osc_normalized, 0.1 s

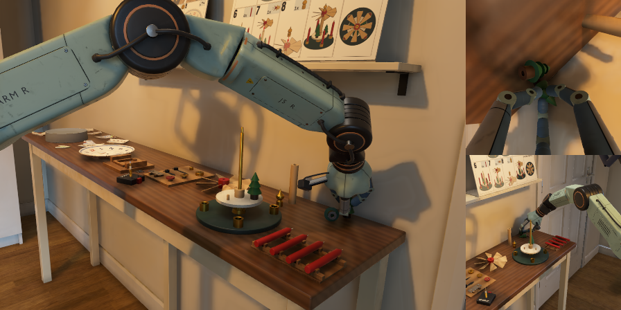R 690 -265 39, 61 22 -76, 72 26 65, 11, tips 0 -11 145, 13 7 147, -14 7 146. Base. Camera -22 -582 305, 71 67 -22, 69 -72 4

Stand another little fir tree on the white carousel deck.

[-0.004, 0.006, 0.050, 0.003, 0.006, -0.014, 1.00, 0.000, 0.000, 0.000, 0.000, 0.000, 0.000, 0.007, 0.002, -0.001, 0.000, 0.000, 0.000]
